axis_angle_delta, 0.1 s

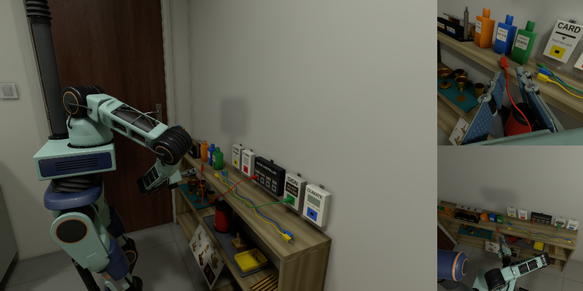R 442 151 34, 85 50 -13, 50 -72 48, 25. Base. Camera 113 -924 501, 39 88 -28, 91 -41 0

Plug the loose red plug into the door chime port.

position: -0.2 0.9 -1.4; rotation: -0.10 -0.53 0.85 3.0
